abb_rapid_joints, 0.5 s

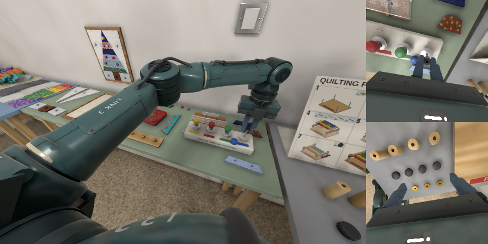R joints 25 114 -22 112 112 -86 11, 314 -475 141, 0 0 -100, 0 -100 0, 110. L joints 100 -7 -95 54 102 -91 61, 515 -79 94, 0 0 -100, 1 -100 0, 16. Torso joints 249. Base. Head 21 40. Camera 109 30 407, 72 27 -64, 35 -94 0
T_ROB_R: MoveAbsJ [24.7,114.4,-22.0,111.7,112.2,-86.2,11.2], vmax, fine, tool0;
T_ROB_R: g_MoveTo 110.0;
T_ROB_L: MoveAbsJ [99.9,-6.7,-95.1,54.3,101.8,-90.8,61.3], vmax, fine, tool0;
T_ROB_L: g_MoveTo 16.4;
Set_torso [248.6];
Set_base [0.0,0.0,0.0];
Set_head [20.6,39.5];

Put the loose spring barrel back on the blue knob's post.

T_ROB_L: MoveAbsJ [98.9,-6.4,-95.4,55.0,101.1,-90.0,61.6], vmax, fine, tool0;
T_ROB_L: g_MoveTo 8.8;
Set_base [-0.1,0.1,0.0];
